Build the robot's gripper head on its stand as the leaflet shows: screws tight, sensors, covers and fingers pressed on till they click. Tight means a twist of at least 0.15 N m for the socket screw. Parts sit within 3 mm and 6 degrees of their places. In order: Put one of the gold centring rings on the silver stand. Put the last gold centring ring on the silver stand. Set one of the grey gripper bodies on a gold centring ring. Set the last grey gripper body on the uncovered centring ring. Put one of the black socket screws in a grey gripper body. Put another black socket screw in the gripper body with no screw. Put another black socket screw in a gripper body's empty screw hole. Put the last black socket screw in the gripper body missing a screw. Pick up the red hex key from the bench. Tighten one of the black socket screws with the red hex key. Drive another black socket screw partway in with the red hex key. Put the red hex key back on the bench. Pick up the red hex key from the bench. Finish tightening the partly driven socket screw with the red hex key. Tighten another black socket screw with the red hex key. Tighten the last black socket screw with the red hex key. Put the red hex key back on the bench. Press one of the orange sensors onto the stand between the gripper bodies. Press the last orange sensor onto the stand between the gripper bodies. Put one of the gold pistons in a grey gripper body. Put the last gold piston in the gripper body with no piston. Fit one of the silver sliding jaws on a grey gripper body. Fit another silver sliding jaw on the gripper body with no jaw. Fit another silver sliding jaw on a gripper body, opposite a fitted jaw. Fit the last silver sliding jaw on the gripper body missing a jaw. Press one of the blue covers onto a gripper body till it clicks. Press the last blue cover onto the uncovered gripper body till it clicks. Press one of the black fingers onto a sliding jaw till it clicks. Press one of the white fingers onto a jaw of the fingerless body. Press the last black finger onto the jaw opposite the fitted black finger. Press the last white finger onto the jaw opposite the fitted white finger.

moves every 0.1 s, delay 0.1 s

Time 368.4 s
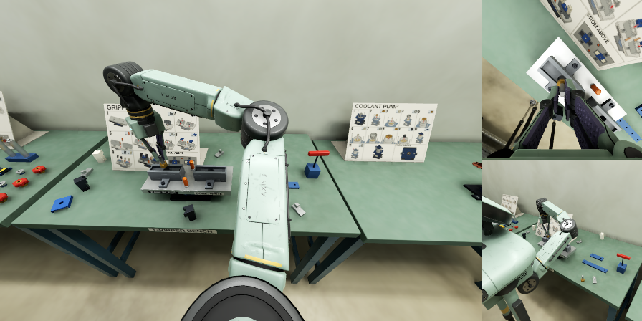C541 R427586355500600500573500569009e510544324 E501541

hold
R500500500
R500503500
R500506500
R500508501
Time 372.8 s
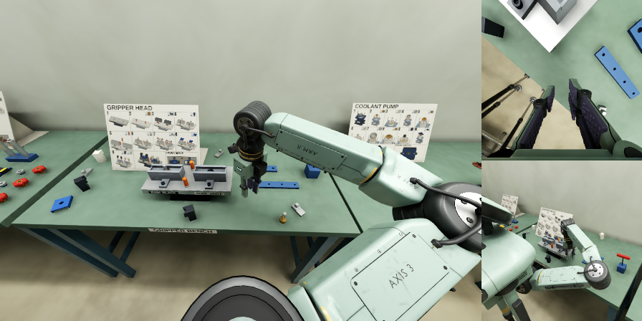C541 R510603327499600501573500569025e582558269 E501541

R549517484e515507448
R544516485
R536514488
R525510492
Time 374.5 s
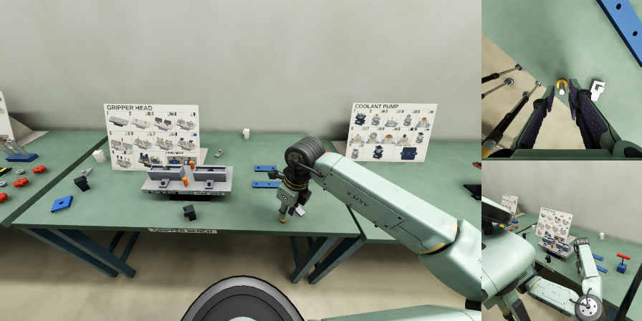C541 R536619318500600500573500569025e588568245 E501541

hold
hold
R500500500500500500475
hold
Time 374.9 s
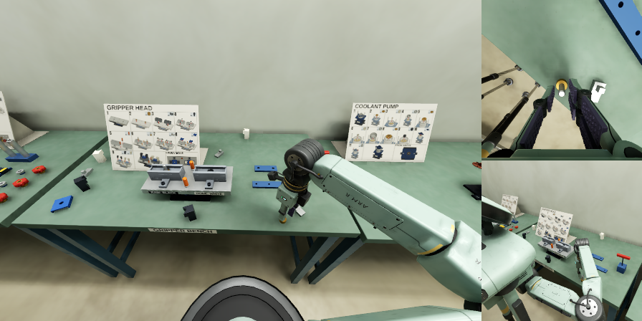C541 R536619318500600500573500569025e588568245 E501541

hold
hold
hold
hold
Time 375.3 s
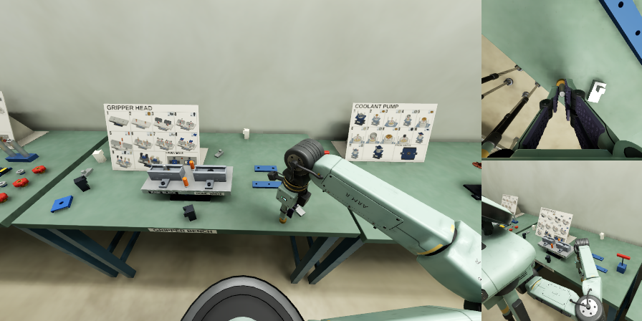C541 R536619318500600500573500569010e588568245 E501541

hold
hold
hold
R500497500
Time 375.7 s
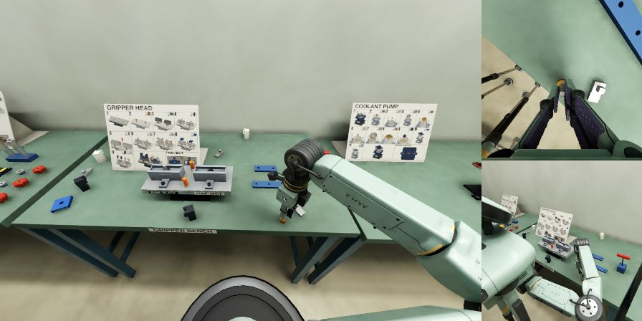C541 R536619318500600500573500569009e588568245 E501541

R500493500
R500488500
R500486500
R500488500
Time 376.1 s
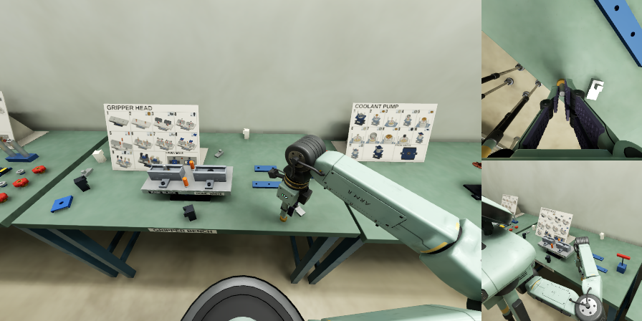C541 R536615318500600500573500569009e588566245 E501541

R500492500
hold
hold
hold
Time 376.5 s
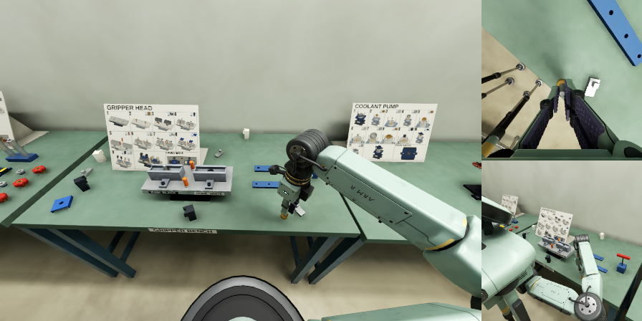C541 R536613318500600500573500569009e588565245 E501541

R495497502
R488493506
R479487511
R470482516
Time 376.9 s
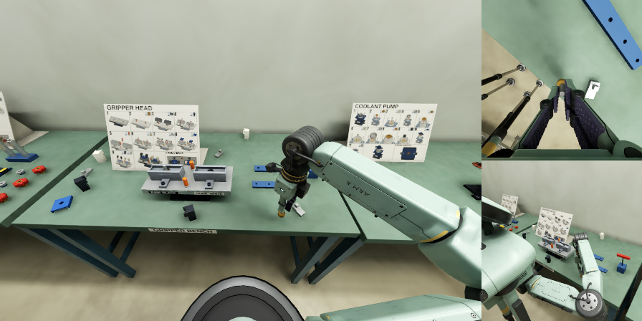C541 R531610321500600500573500569009e587562251 E501541

R463478519
R459476522
R458476522
R457475523
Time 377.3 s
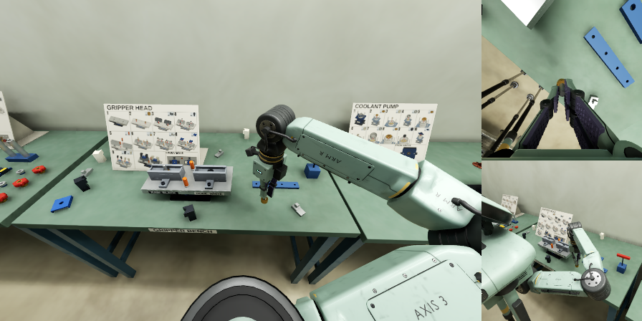C541 R516601329500600500573500569009e583555265 E501541

R458475523
R457475523
R456477523
R456481523
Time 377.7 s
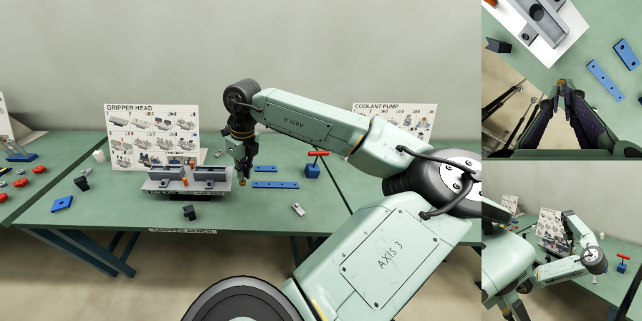C541 R497590339500600500573500569009e571545284 E501541

R455487523
R455492524
R460497522
R467501517e474507526
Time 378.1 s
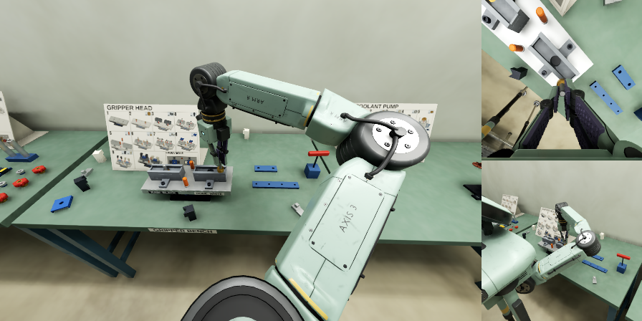C541 R476585350501600499573500569009e552538303 E501541

R478502511e484514521
R489503507e492513513
R496502503e497507506
hold
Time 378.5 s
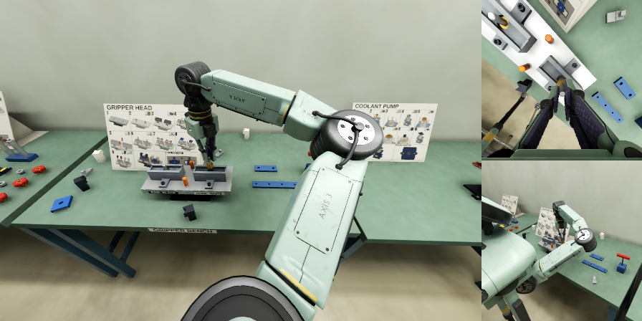C541 R470586353500600500573500569009e547542309 E501541

R500499500
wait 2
R500500500
R500502500
R500505500
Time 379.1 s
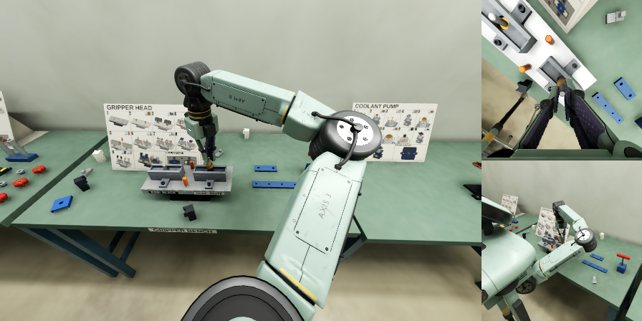C541 R470586353500600500573500569009e547543309 E501541

R500507500
R500507500
R500509500
R500512500
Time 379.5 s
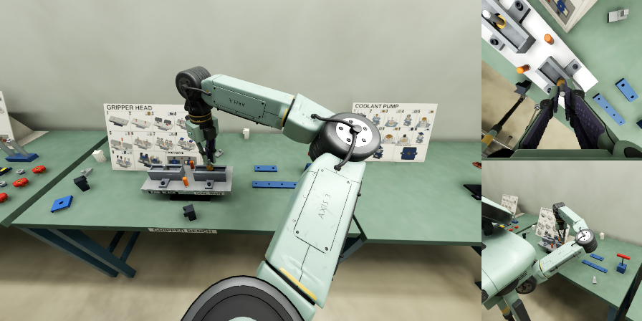C541 R470589353500600500573500569009e547544310 E501541

R500514500
R500514500
R500512500
R500510500
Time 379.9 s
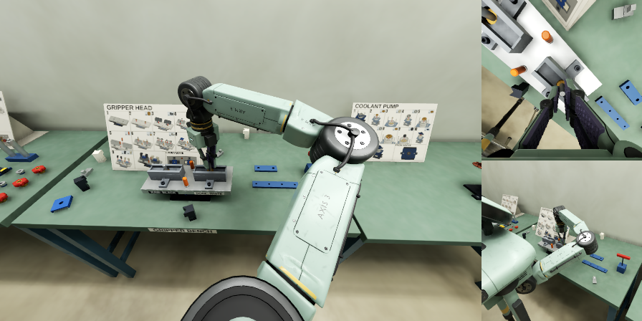C541 R470595353500600500573500569009e548546310 E501541

R500505500
R500502500
hold
hold
R500501500500500500513
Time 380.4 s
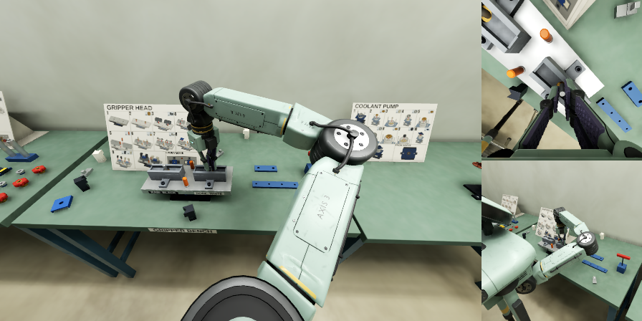C541 R470597353500600500573500569009e548547310 E501541

hold
hold
hold
hold
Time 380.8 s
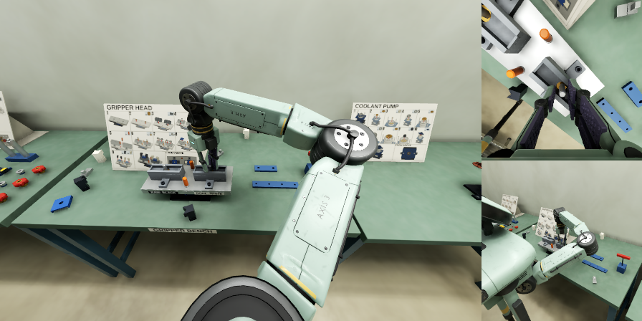C541 R470597353500600500573500569022e549547310 E501541

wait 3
R500494500
R501487500
R505479499500501500500
R511477497500501500504
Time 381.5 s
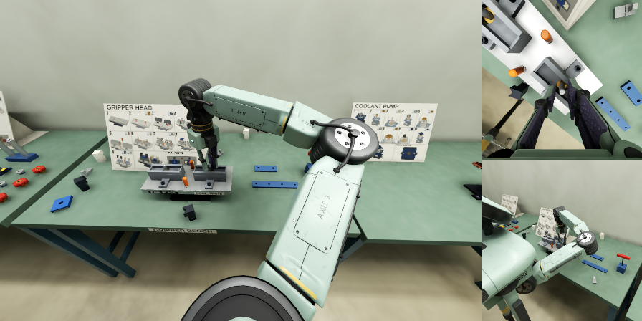C541 R470594353500600500573500569022e548546310 E501541

R522482493500502500500
R533492490499503500500
R541505489499503500500
R546514487500503500500
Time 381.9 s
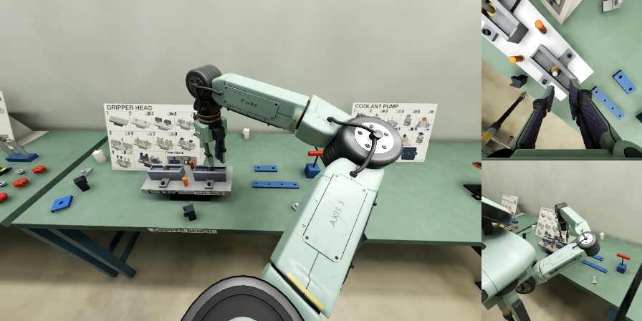C541 R481588350500600500575500566026e558544301 E501541

R548519486500503500500
R548520486499503500500
R547520487499504499500
R548521487500504499500
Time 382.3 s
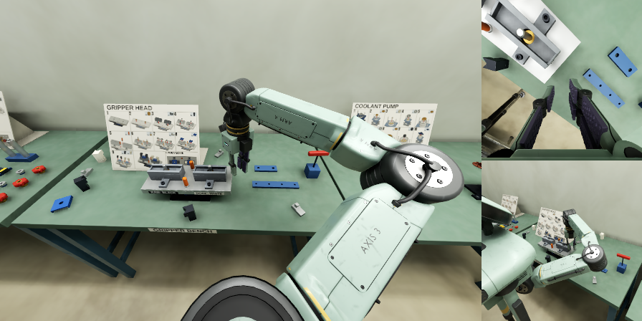C541 R499594345499600500578500563026e569550290 E501541

R547521486500503500500
R548521486500503500500
R547521486499504499500
R548521486499504499500
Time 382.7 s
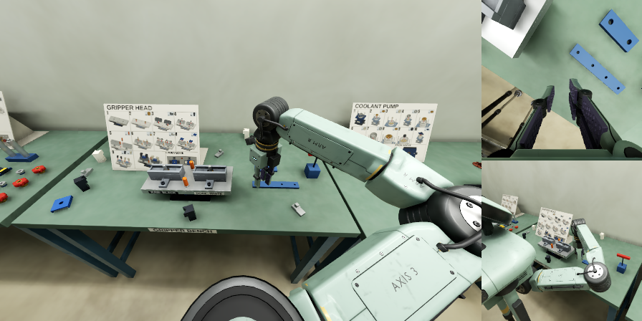C541 R522605338499600501581500558026e582559269 E501541

R547521487500503499500e514520463
R546520487500503500500
R542518488499503500500
R537515490500503499500
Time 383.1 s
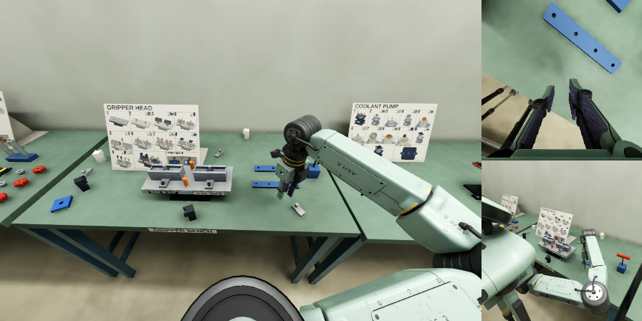C541 R539613333499600500584500555026e587565257 E501541

R524511493500502499500
R514507495
hold
R502500500
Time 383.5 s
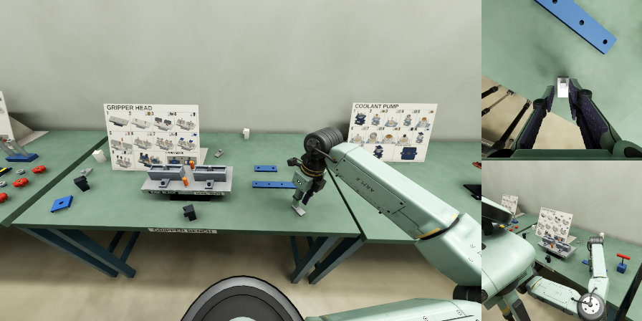C541 R551618329500600500585500552026e588569248 E501541

hold
hold
R500504500
R500509500
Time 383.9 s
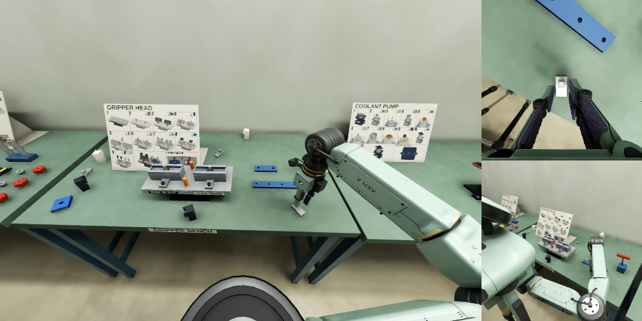C541 R551618329500600500585500552026e588569248 E501541

R500511500
R500510500
R500509500
R500508500
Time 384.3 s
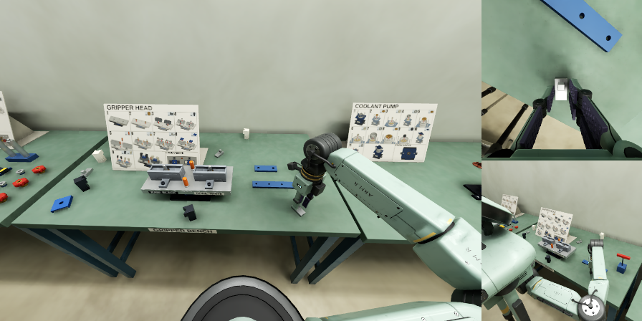C541 R552622329500600500585500552026e588571248 E501541

R499505500
hold
hold
R500499500500500500474
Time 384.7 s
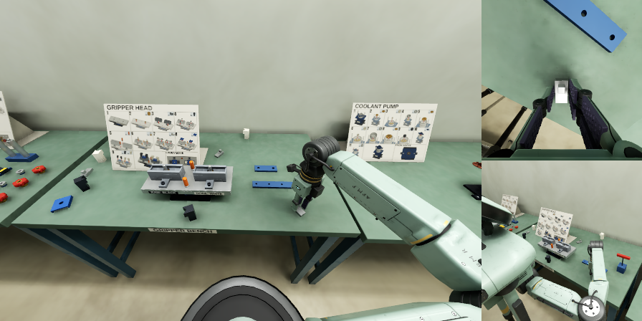C541 R551624329500600500585500552026e588572248 E501541

hold
hold
hold
hold
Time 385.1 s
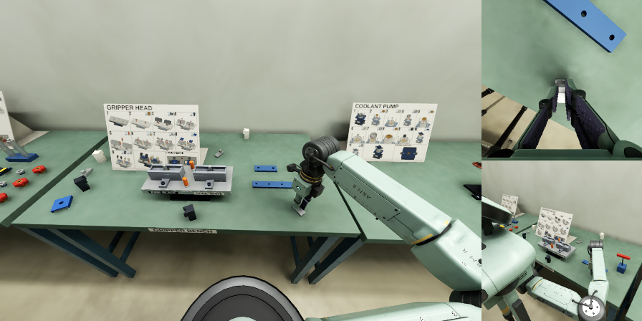C541 R551624329500600500585500552012e588572248 E501541

hold
hold
hold
R500498500
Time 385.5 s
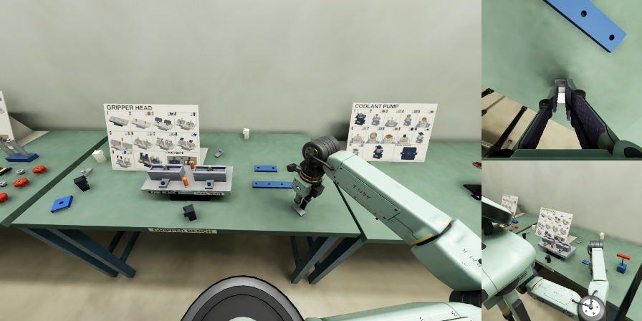C541 R551624329500600500585500552011e588572248 E501541

R500488500
R500478500
R500482500
hold
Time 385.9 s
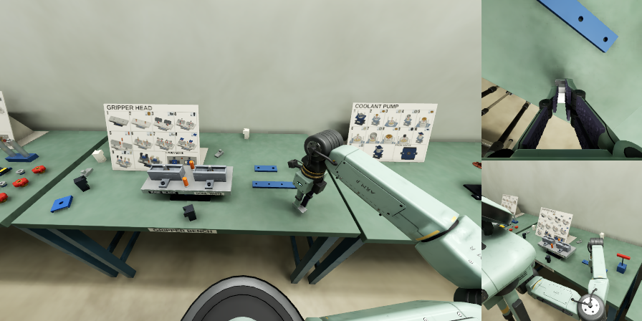C541 R551618329500600500585500552011e588569248 E501541

R501499500
hold
hold
hold
R494498501500498500500
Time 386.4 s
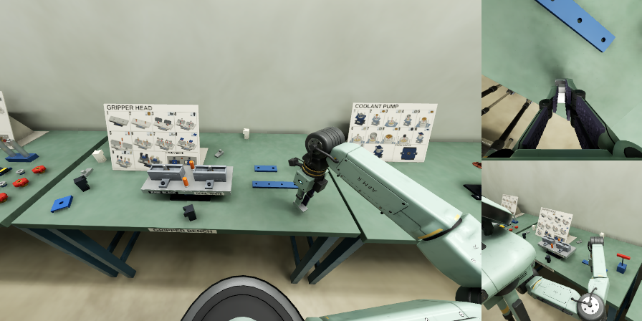C541 R551617329500600500585500552011e588568248 E501541

R487495503500496500500
R477489506500493500500
R469485508500490500500
R461482510500488500500
